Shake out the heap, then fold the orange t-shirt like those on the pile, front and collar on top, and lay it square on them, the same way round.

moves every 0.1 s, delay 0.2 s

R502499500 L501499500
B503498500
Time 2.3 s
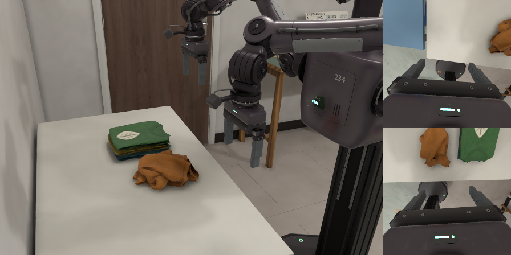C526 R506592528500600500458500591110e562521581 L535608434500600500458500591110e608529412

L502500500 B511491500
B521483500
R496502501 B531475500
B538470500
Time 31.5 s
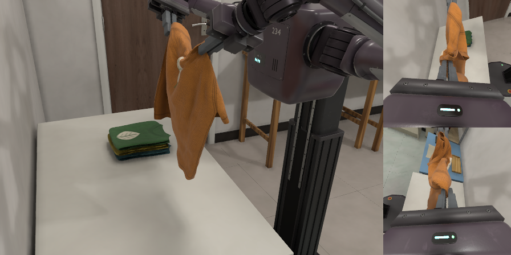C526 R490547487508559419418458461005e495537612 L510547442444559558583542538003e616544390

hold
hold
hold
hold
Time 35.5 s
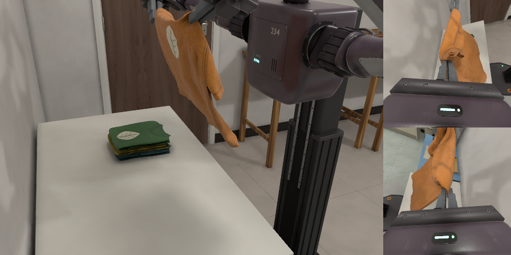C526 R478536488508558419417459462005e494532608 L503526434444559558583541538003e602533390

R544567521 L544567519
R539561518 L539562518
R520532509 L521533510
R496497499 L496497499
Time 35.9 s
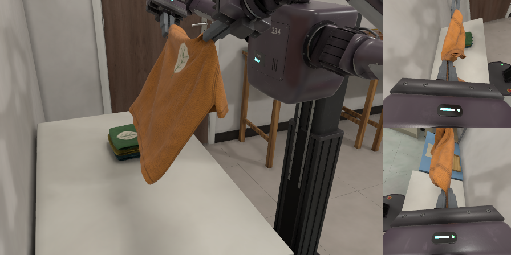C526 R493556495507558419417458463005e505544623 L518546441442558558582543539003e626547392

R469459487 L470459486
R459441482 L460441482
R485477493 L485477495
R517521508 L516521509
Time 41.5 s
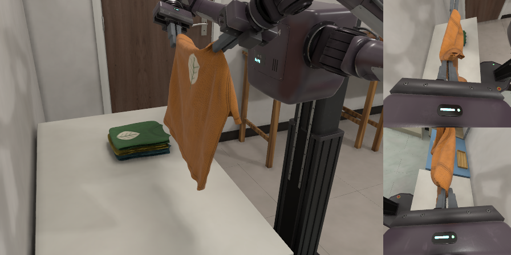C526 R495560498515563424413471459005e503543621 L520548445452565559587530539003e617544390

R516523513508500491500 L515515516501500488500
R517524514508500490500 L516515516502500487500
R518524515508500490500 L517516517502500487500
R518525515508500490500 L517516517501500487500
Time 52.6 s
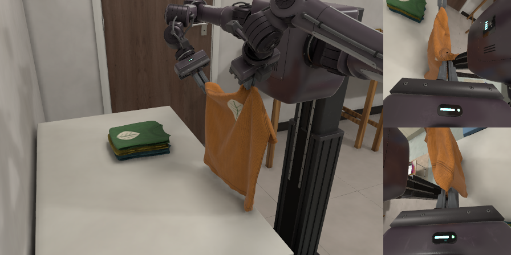C526 R517600519553571454416537461005e506550624 L541579468504576565584462539003e605544388

R488505495 L490521492e493502501
R486508494 L486521492499501500500e486502498
R483512492501499500500e484498485 L483522492498501500500
R479516490501499501500 L480522490497501501500
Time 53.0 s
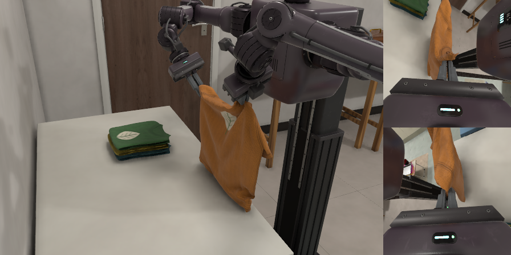C526 R513602517553571454416537461005e502551621 L537587465504576565584462539003e602546388

R476520489501500502500 L477522488496501501500
R475525488501500503500 L475522487495501501500e473497503
R472528486501499503500 L473523487493502502500e472490503
R471531486501499504500 L471524486492502502500e470491504
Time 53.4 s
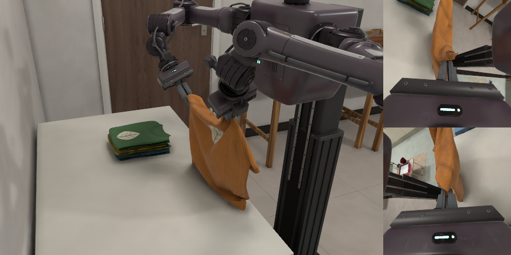C526 R502610512552572455416537460005e494551613 L527597460505579561585464539003e592546388

R470533486501500504500 L470525485492501502500e470492507
R471532486502500504500 L471526485492501502500e471491508
R472531486503499505500 L472526485492501502500e471495509
R471531485504498506500 L472528485490501503500e471500509
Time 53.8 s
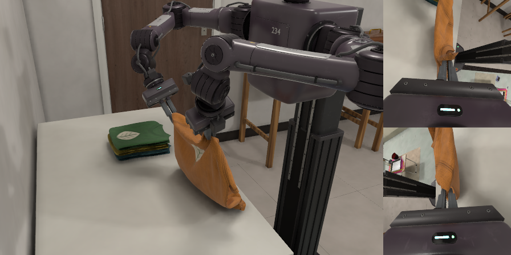C526 R487626505549576458414533460005e486553601 L512610452505586551587472540003e579542391

R469533484505498507500 L472530485488501505500e471501512
R468535484507498508500 L471530486487501506500
R469535484508498508500 L471531486486501506500
R472533485507498508500 L472531486486501505500
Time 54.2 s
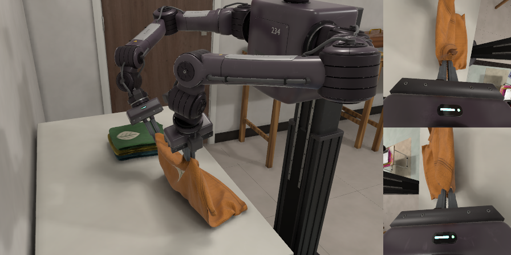C526 R475640499543583464413528459005e479556583 L500622446501593538589482542003e567542395

R475530487507498508500 L472530487488501505500
R480525491506498506500 L473530489491501504500
R487520493503499504500 L474530489493501503500
R493515496501500503500 L474530490
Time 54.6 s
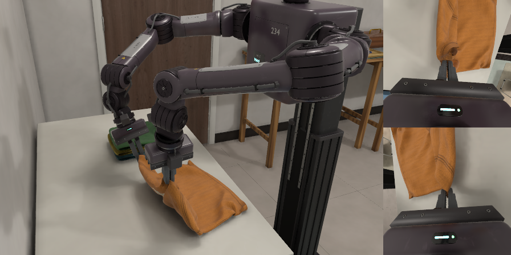C526 R462654492535590475412523459005e477559565 L487636440495598520591496542003e556546401

R496511498 L474530491
R498508499 L474530491
R500507499 L475530490
R500505500 L478526491
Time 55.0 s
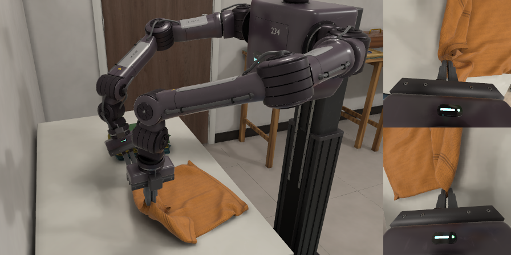C526 R459661490532592477411521459005e478562560 L475650435494599516591499542003e545553410

R500504500 L481521493
R500503500 L484516494
R501502500 L487511495
R501501499 L489507497
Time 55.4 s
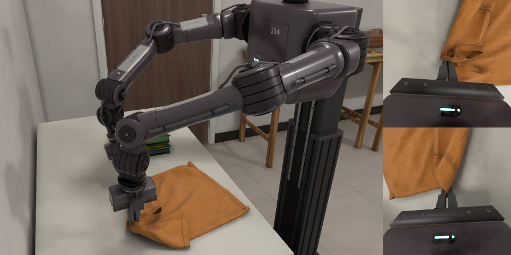C526 R458664490532592477411521458005e478563558 L465662431494598516591499542003e537561421

R501501499 L492505498
L494502499
L496501499499500501500
R501499500
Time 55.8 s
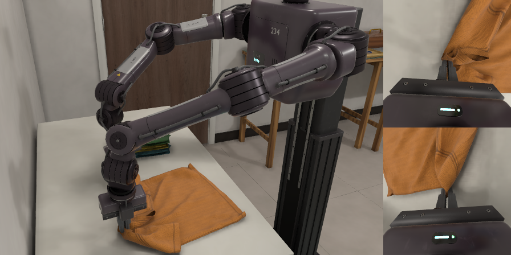C526 R458665489532592477411521458005e478564557 L459665430494599516591499542003e533565431

hold
hold
hold
hold
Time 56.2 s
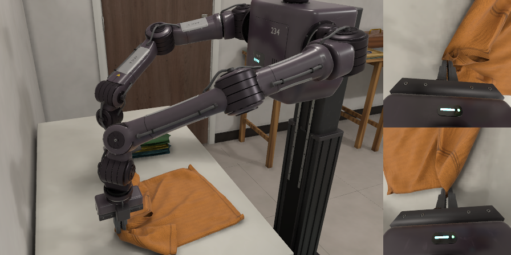C526 R458665489532592477411521459005e478564557 L458665430493599515591500542003e532566432

hold
hold
R502499501
hold
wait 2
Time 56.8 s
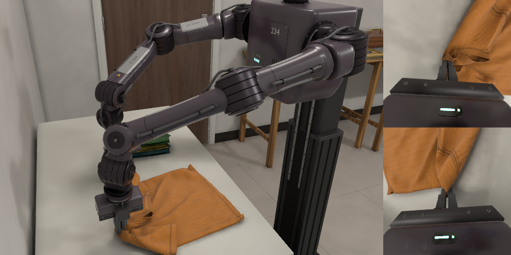C526 R458665489532592477411521459005e478564557 L458665430493599515591500542003e532566432

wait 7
R501499500500500500510 L503500501500500500510
R501499500500500500507 L503500501500500500509
R502499501
L503499500
hold
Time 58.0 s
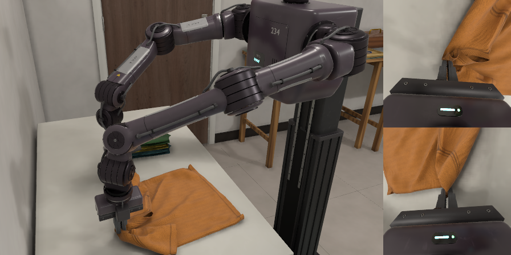C526 R458664489532592477411521458005e478564557 L458665430494599516591499542003e532566432

hold
R501499500500500500512 L503499501500500500512
hold
hold
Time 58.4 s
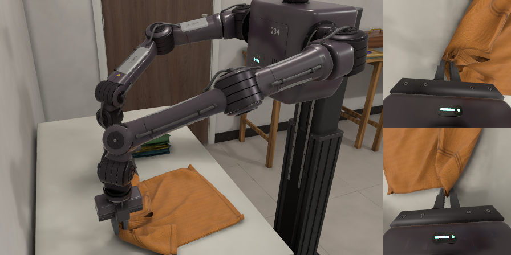C526 R458664489532592477411521459012e478564557 L458665430494599516591499542012e532566433

hold
hold
hold
R502499501500500500512 L504499501500500501512
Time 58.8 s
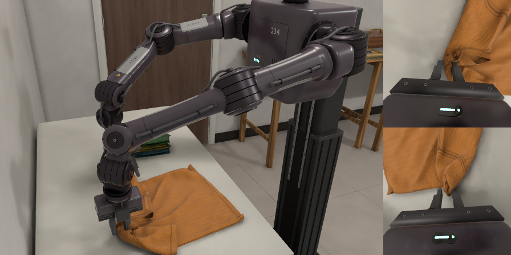C526 R458664489532592477411521459024e478564557 L458665430494599516591499542024e532566433

hold
hold
hold
hold
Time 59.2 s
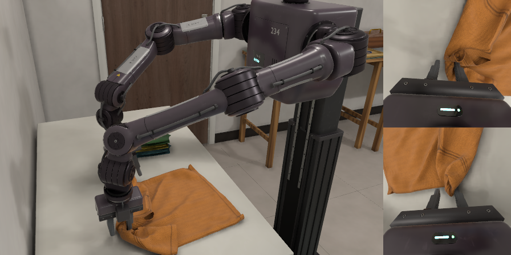C526 R458664489532592477411521459036e478564557 L458666430493599516591500542036e532566432

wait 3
L505498501
L506498501
hold
hold
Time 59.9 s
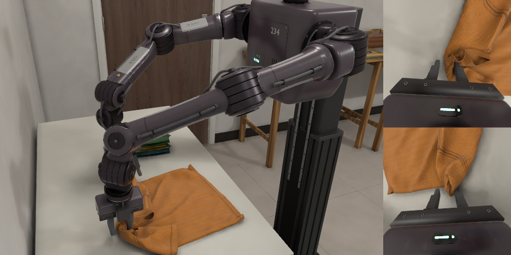C526 R458664489533592477411521459036e478564557 L458665430493599516591500542036e533565430

hold
R499490504500500500503 L504489500500500500503
R497480508500500500507 L504479500500500500506
R497473509 L505473498
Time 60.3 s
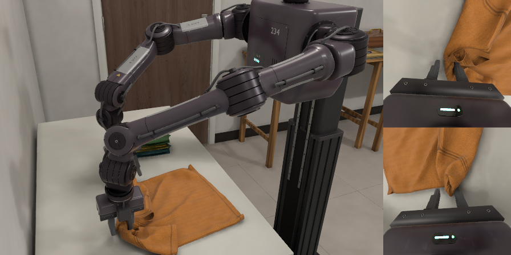C526 R457663490533592477411521459036e478563558 L459664430493599516591500542036e533564429

R497471508500500500508 L505471497500500500508
R498469504501500501500 L506469495
R499469500 L507469494500500499500
R499469497503499503500 L510469491499500499500
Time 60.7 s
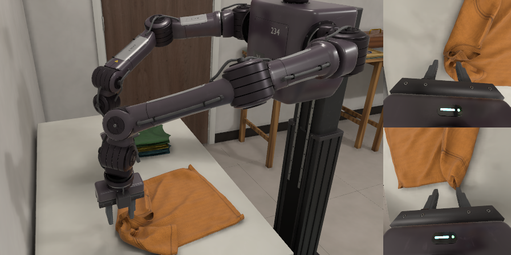C526 R455651493532592477411520459044e477556564 L460651428493599515591500542044e536556422

R498470495505499506500 L512469489498499499500
R499471492506499509500 L516470486496499498500
R500472491507499511500e502477484 L518472484495500497500
R500475488509499513500 L519474484494500497500
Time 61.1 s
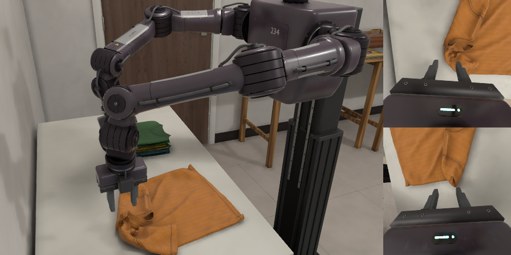C526 R454638491524596484410515459044e477548563 L464638423494599511590500543044e541547416

R501478487509498513500e505477472 L520477484494500497500e506481496
R502481486508498511500e507477470 L519481484495500497500
R501484487507499510500e508481472 L516484486495500497500
R501491493504500506500e506489480 L509491493
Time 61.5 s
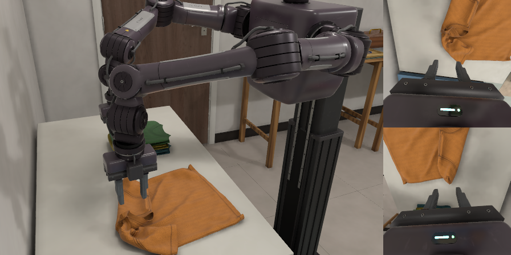C526 R454628485506600496409504458044e479537553 L472628416499600503590500543044e545539411

L504497499
R500500502500500500500
hold
hold
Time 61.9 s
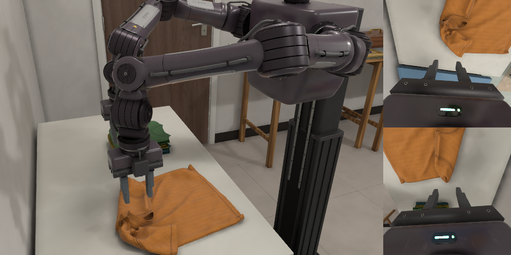C526 R454626483500600500409500458044e480534549 L474626413500600500590499543044e546537411

hold
L501499501
L500500501
L500500501
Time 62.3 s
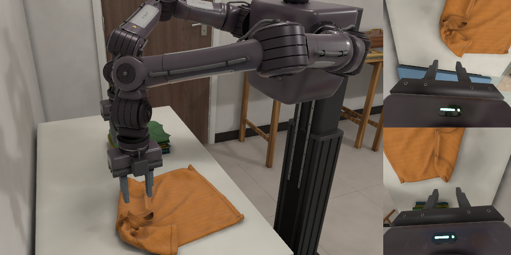C526 R454626483500600500409500458044e480534549 L474625414500600500590499543044e546537411

hold
hold
hold
R509505494500503500500
R518511487500506500496
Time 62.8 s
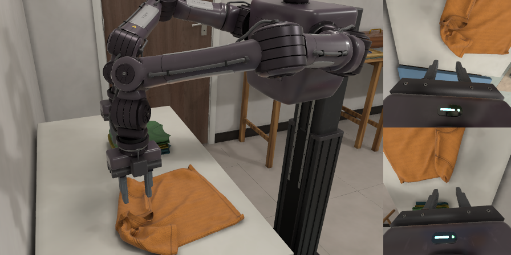C526 R454626483500600500409500458044e480534549 L474626414500600500591499543044e546537411

R522516483500508501500
R523518482500509501493
R523522482500509500500
R521525483500508500496
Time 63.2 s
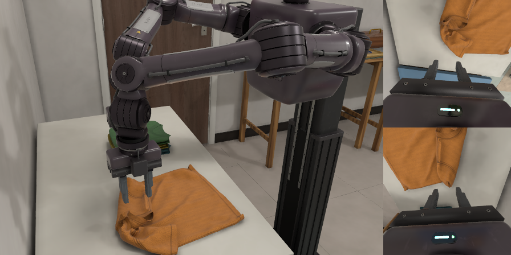C526 R461631477500600500406500467038e481539544 L474626414500600500590499543044e546537411

R518528486499506500500
R514529489499504500500
R508530493500503500500
R505530496
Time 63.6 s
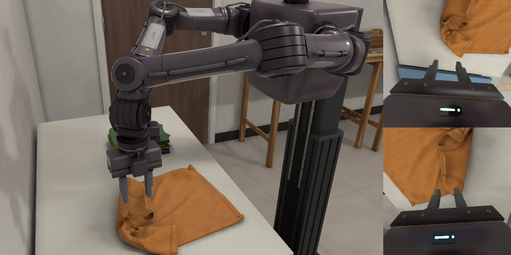C526 R469643469500600500403500477033e482547537 L474626413500600500590499543044e546537411

R503530498e506517488
R502529499e506516488
R501527500
R501522501
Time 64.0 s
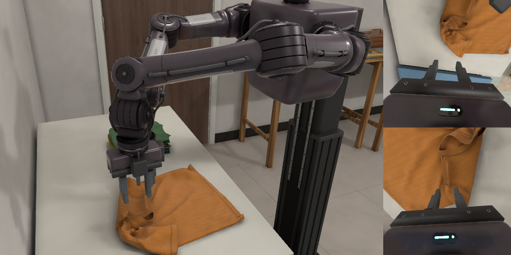C526 R471659467500600501402500479033e484555532 L474626413500600500591499543044e546537411

R501512501
hold
hold
hold
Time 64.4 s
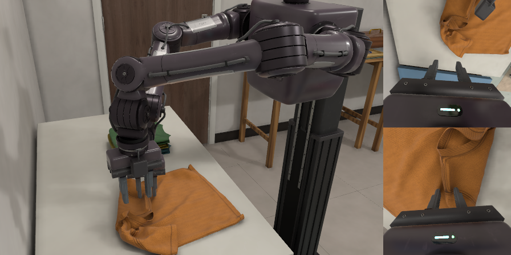C526 R471665467500600501402500479033e485559530 L474626413500600500591499543044e546537411

hold
hold
R500499502
hold
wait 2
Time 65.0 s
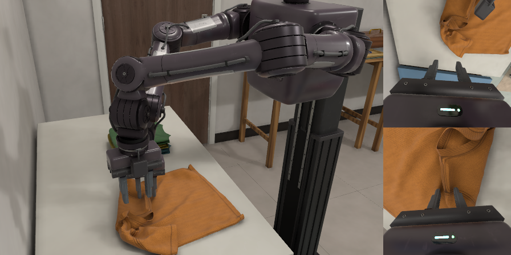C526 R471665467500600500402500479033e485559530 L474626413500600500590499543044e546537411

R501501502
R501503502
R501504501
R501503501
R501502502500500500497
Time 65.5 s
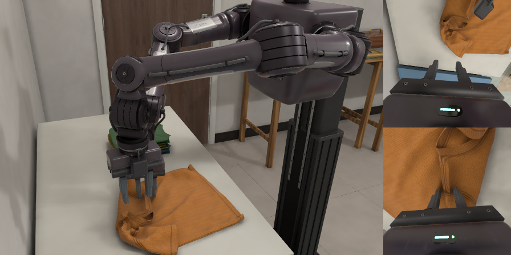C526 R471666467500600500402500479033e486560530 L474626414500600500590499543044e546537411

R501501502500500500496
R501500501500500500509
R501499501
R501499502500500500492
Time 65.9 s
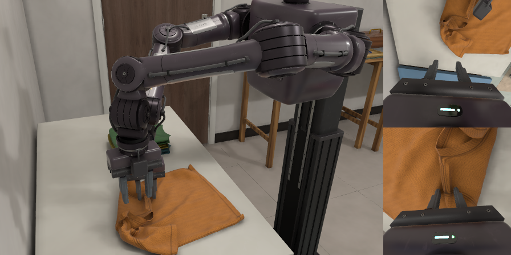C526 R471667467500600501402500479033e486560530 L474626414500600500591499543044e546537411

hold
hold
hold
hold
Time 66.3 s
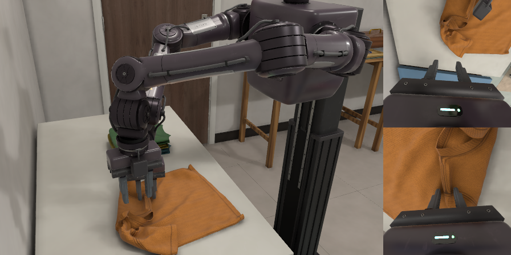C526 R471667467500600501402500479031e486560530 L474626413500600500591499543044e546537411

hold
R501499501499500500494
hold
hold
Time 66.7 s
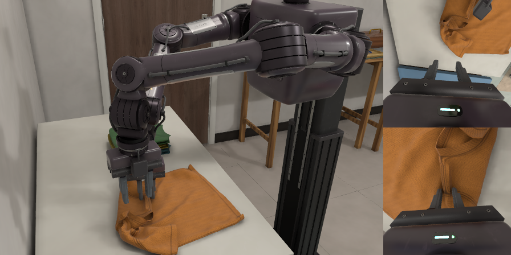C526 R471667467500600500402500479019e486560530 L474626413500600501590499543044e546537411

hold
R500499501500500501493
hold
R501499501500500500500
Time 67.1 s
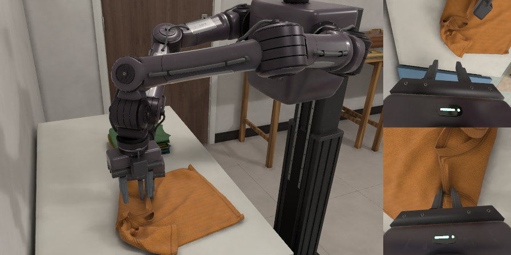C526 R471667467500600500402500479012e486560531 L474626413500600500590499543044e546537411

hold
R501499502500500500496
hold
hold
hold
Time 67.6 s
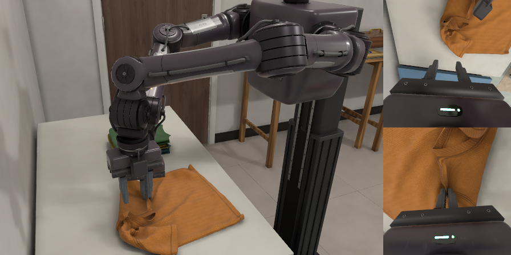C526 R471667467500600500402500479006e486560530 L474626413500600501590499543044e546537411

R501500501500500500495
hold
hold
hold
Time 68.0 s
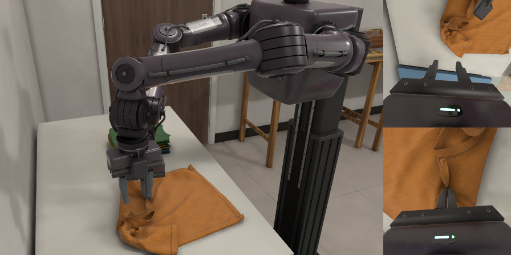C526 R471667467500600500402500479002e486560530 L474626413500600500591499543044e546537411

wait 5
R499490501
R498481501
R495477501
R493476501
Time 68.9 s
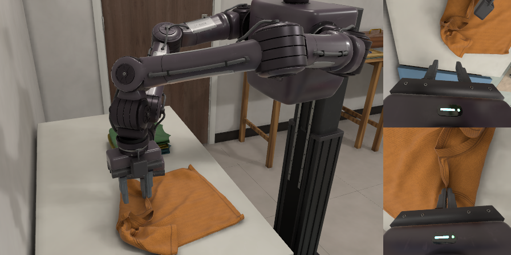C526 R470663467500600500402500479002e485558531 L474626413500600501590499543044e546537411

R491478501
R487480500
R482484501
R478486501499499501500
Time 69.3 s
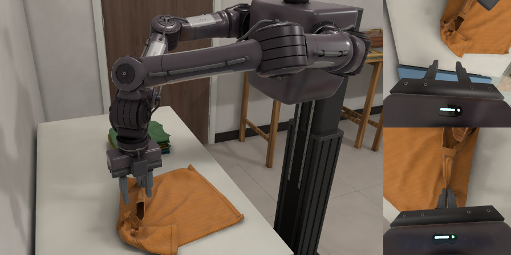C526 R466654467500600500402500479002e484553532 L474626414500600500591499543044e546537411

R472489502498497504500
R467491502498497505500e503496494
R467494502497497506500e502497495
R470498501497497507500
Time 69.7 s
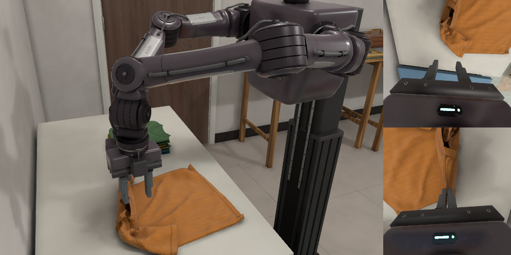C526 R453649466496600498403495476002e484550531 L474626414500600500591499543044e546537411

R472507502497498509500
R474515502496498510500
R476518502496498509500
R480520503497498506500
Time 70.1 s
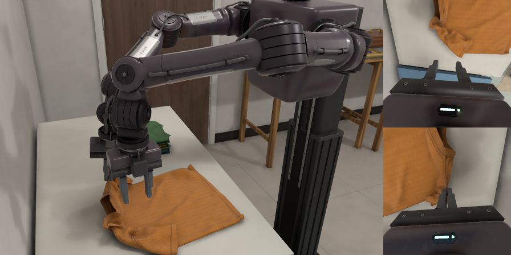C526 R440652466484598493405482473002e484552532 L474626413500600500590499543044e546537411

R484519502498499504500
R488517501
R492516501
R494513501e510522486
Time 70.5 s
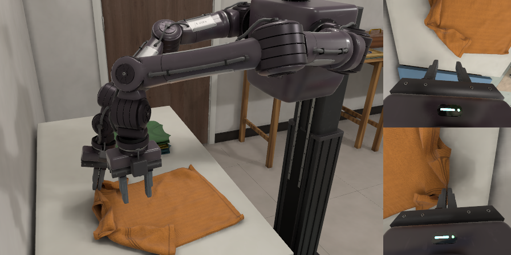C526 R432661467478597490407476472002e486560530 L474626414500600500591499543044e546536411

R498507502
R501501502
hold
hold
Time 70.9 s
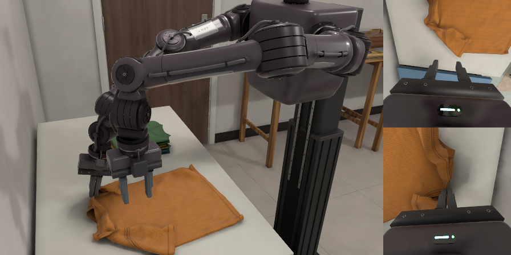C526 R430665466478597490407476472002e488564527 L474626413500600500590499543044e546537411

hold
hold
R502499503
R503499503
hold
